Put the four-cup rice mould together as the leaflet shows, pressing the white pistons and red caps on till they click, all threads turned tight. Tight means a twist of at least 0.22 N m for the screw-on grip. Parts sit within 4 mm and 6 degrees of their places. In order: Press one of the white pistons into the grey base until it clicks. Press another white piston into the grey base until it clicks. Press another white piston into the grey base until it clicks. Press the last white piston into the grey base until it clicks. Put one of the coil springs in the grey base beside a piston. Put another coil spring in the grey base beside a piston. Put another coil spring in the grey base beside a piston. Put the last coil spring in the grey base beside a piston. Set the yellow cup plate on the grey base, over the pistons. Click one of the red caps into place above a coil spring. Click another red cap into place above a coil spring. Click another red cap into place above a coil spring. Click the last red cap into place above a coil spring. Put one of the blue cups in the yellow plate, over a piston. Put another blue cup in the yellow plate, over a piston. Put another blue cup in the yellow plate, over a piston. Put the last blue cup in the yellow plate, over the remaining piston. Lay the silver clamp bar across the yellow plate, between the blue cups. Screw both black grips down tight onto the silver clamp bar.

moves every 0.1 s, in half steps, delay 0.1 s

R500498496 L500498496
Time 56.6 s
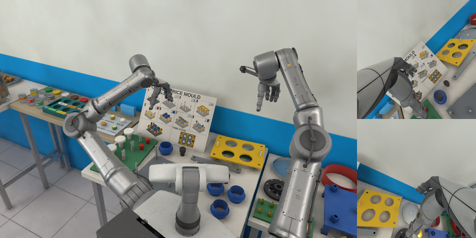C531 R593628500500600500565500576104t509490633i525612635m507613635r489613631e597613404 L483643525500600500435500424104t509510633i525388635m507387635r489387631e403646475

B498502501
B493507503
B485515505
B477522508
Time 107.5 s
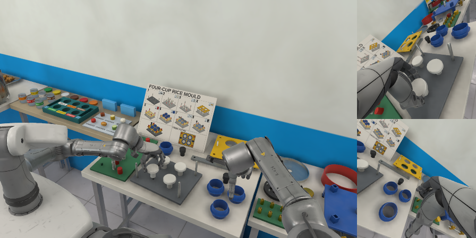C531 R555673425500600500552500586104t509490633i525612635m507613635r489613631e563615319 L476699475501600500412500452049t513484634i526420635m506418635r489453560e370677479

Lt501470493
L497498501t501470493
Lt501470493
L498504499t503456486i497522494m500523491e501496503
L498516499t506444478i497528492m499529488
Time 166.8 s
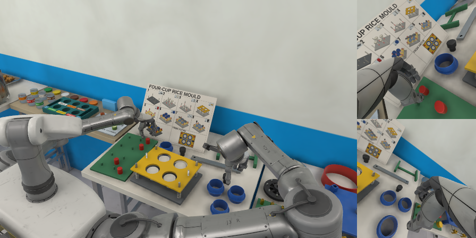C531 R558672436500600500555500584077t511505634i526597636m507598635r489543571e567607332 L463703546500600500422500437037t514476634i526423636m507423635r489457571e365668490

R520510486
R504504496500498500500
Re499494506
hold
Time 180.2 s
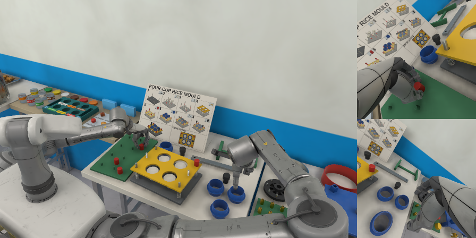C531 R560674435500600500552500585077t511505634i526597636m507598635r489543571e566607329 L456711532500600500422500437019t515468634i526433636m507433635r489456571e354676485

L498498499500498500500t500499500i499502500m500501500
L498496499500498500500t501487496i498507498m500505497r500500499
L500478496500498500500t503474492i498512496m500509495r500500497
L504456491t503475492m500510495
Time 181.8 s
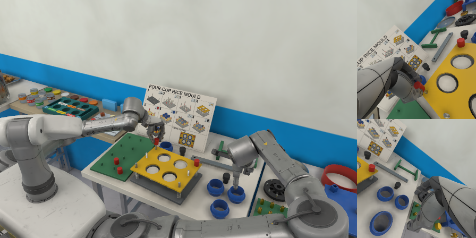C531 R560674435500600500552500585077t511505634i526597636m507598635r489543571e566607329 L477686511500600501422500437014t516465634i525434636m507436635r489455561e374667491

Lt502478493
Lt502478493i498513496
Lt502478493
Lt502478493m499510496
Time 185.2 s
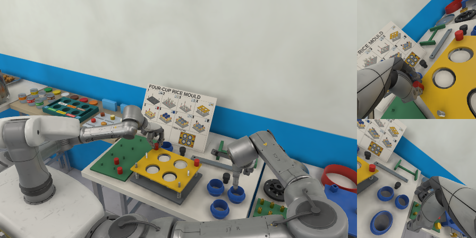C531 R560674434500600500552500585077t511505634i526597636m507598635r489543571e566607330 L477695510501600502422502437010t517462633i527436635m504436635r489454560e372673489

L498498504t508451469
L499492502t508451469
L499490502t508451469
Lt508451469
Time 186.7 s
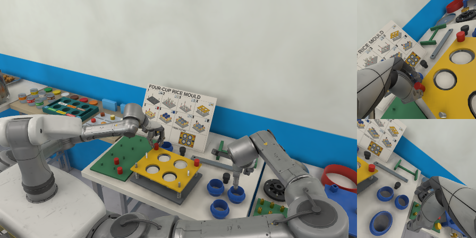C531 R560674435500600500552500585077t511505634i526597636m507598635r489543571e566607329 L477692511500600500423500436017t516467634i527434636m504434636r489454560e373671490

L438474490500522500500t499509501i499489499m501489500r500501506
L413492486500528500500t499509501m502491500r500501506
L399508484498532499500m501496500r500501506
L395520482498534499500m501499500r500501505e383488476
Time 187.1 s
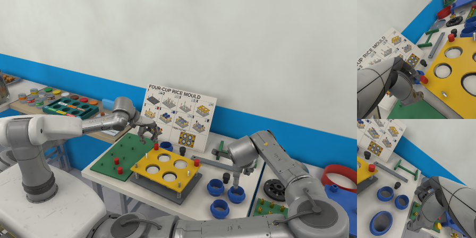C531 R560674435500600500552500585077t511505634i526597636m507598635r489543571e566607329 L463687509500600501413501451035t514474634i526423635m506423635r489455566e354667489

L397530483498536499500i500500501r500501504
L399536484499534502500
L403542484499534502500i500501500
L410546484497532501500r500500501
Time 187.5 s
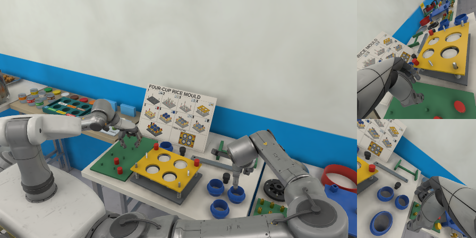C531 R560674435500600500552500585077t511505634i526597636m507598635r489543571e566607329 L442693505500600501403500474037t514476634i526422636m506423635r489456571e330664481

L426544488497528501500
L453538492500520500500
L476526495500512500500
L490512497
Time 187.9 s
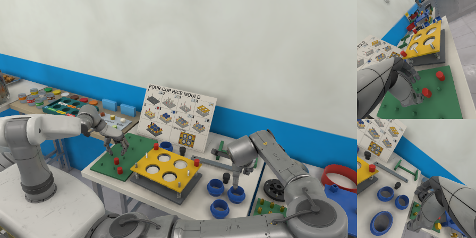C531 R560674435500600500552500585077t511505634i526597636m507598635r489543571e566607329 L429701503500600501400501491037t514476634i526423635m506423635r489456571e321662476

hold
hold
hold
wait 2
L502500496
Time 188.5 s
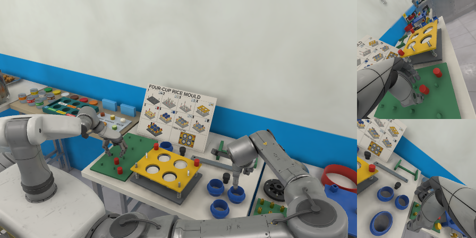C531 R560674435500600500552500585077t511505634i526597636m507598635r489543571e566607329 L428703503500600500400500493037t514476634i526423635m506423635r489456571e320662475

hold
L501498498
hold
hold
L499514497
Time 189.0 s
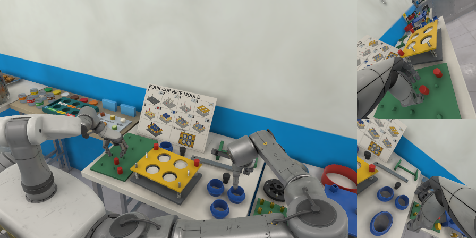C531 R560674435500600500552500585077t511505634i526597636m507598635r489543571e566607329 L428703503500600500400500493037t514476634i526423635m506423635r489456571e320662476

L499528497t500499500i500501500m500502500
L499532497t501496500i500504500m500505500
L498526499m500505500
L498518499t501496500i500504500m500505500
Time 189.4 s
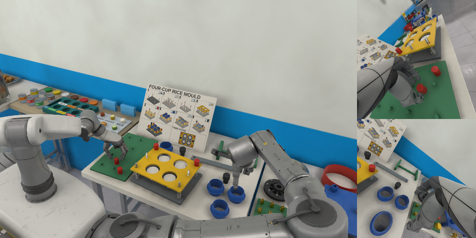C531 R560674435500600500552500585077t511505634i526597636m507598635r489543571e566607329 L428709503500600500400500493032t515474634i526426635m506426636r489456571e320666474

L499512497t500497500i500504500m500505500
Lt500497500i500504500m500505500
L500500500500498500500t500497500i500504500m500505499
L500498500t500497500i500504500m500505499
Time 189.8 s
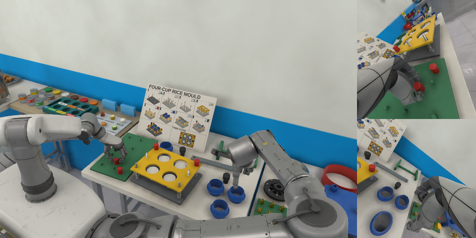C531 R560674435500600500552500585077t511505634i526597636m507598635r489543571e566607329 L428711503500600500400500493024t515471634i526430635m506431636r489456571e320667474

L499498497500498500500t501497500i500504500m500505500
L499498497500498500500t501497500i500505500
L498498499500498500500t500501500i500503500m500499500
L498500499500498500500t501489497i499505498m500504497r500500499
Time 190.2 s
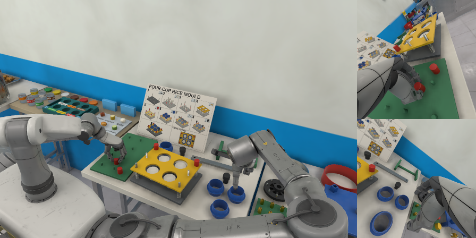C531 R560674435500600500552500585077t511505634i526597636m507598635r489543571e566607329 L428711503500600500400500492018t515469634i526434636m506436636r489456571e320667474

L498496499500498500500t502476492i498509496m500510495r500500497
L499478497500498500500t503475491i498510496
L503458495t502479493r500500497
L519438485t502480493i498512496m499510496r500500497
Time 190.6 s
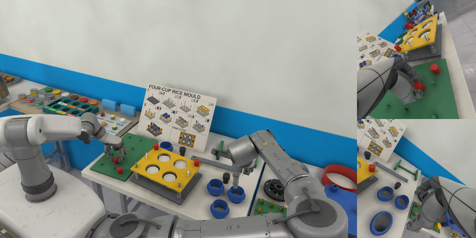C531 R560674435500600500552500585077t511505634i526597636m507598635r489543571e566607329 L428708503500600500401500490014t516466633i526434635m507437635r489456569e320665475

L536426473t502479493r500500497
L553428461t502478493r500500497
L564440451500502500500t502476492i497513496m500511495r500499497
L573450447t502473490i497515495m500512494r500499497
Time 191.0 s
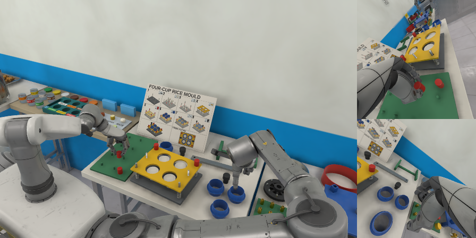C531 R560674435500600500552500585077t511505634i526597636m507598635r489543571e566607329 L437694497500600500400500490014t516466633i526434635m506437635r489456565e329662481

L577456444t503471488i497517493m499514493r500499497
L578464441t503471488r500499497
L578470441t503471488
L581474440499502497500t502471489i497516494r500499499
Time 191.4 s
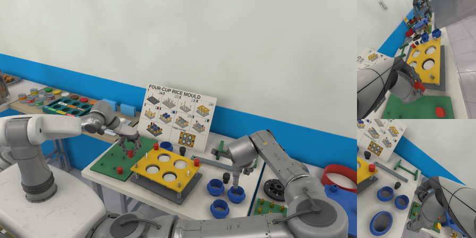C531 R560674435500600500552500585077t511505634i526597636m507598635r489543571e566607329 L454686485499600500400500491013t516465633i526434635m505438634r489455561e348663489

L581476440t502472489
L581480440t502472489
L582484438500502500500t502471488
L582488438t502471488
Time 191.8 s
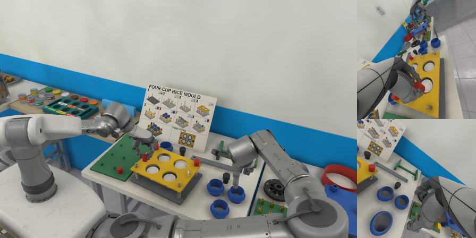C531 R560674435500600500552500585077t511505634i526597636m507598635r489543571e566607329 L472682472500600500400500492013t516465634i526434635m505438634r489454561e370664492

L581490440t502471489
L581494440t502472489m501513494
L579498439501502498500t502472489
L578506441t502472489
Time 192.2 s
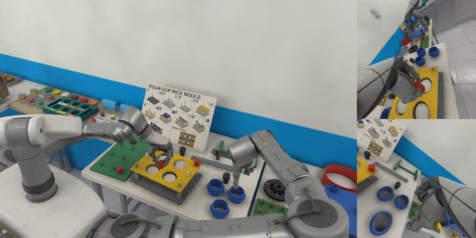C531 R560674435500600500552500585077t511505634i526597636m507598635r489543571e566607329 L488680461499600500400499492013t516465634i526434635m506438634r489454561e387664491

L574514445t502472488
L553524459t502472489
L530530475t502472489
L510522489t502472489
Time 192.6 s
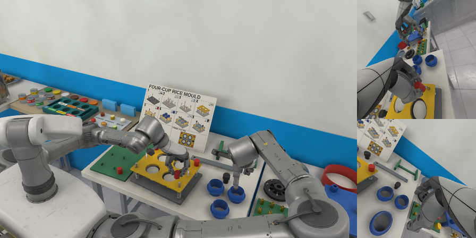C531 R561674435500600500552500585077t511505634i526597636m507598635r489543571e566607329 L503683450499600500400499493013t516465634i526434635m508437635r489454561e405665487

L501510498t502472489m498514493
Lt502472489
Lt502472489
Lt502472489
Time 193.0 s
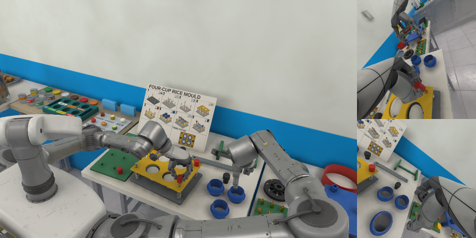C531 R560674435500600500552500585077t511505634i526597636m507598635r489543571e566607329 L505687449500600500400500493013t516465634i526434635m507437635r489454561e406667485

Lt502472489
Lt502472489
Lt502472489
L496498500t502472489
Lt501472489
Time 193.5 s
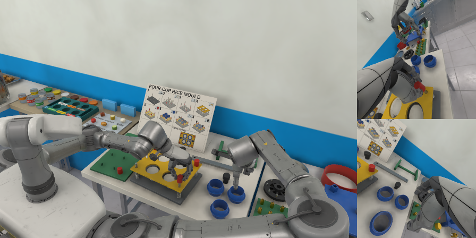C531 R560674435500600500552500585077t511505634i526597636m507598635r489543571e566607329 L505687449500600500400500493013t516465634i526434635m506437635r489454561e406668485

L496498500t501472489
Lt501472489
Lt501472489
Lt501472489
L497500501t501472489
L497504501t501472489
L497508501t501472489
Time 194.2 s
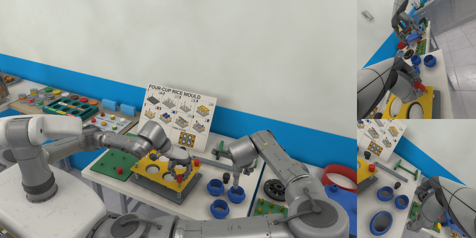C531 R560674435500600500552500585077t511505634i526597636m507598635r489543571e566607329 L505687449500600500400500493013t516465634i526434635m506437635r489454561e406668486

L497508501t501472489
L496508500t501472489
L496510498t501472489
L496508498t501472489
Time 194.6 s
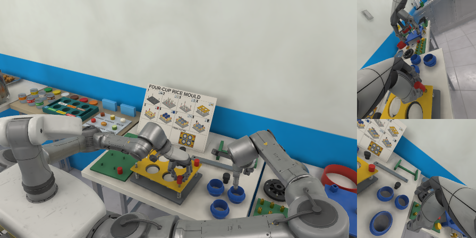C531 R560674435500600500552500585077t511505634i526597636m507598635r489543571e566607329 L505689449500600500400500493013t516465634i526434635m506437635r489454561e405669485

Lt501472489
Lt501472489
Lt501472489
Lt501472489
L498506499t504459479i496524489m499520488
L498520499t505452472i495528487m499524485
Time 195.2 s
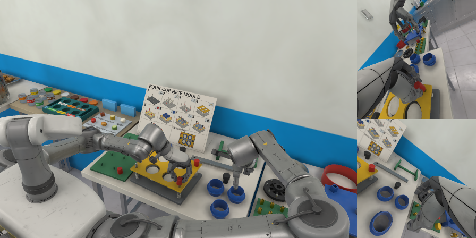C531 R560674435500600500552500585077t511505634i526597636m507598635r489543571e566607329 L505690449500600500400500493013t516465634i526434635m506438635r489454561e405670485

L498528499t506450470i492528487m498527484
L498526499t506450470i490523489m499528483
L497524501t506451470i492527486
L499528502t506451470i493528486
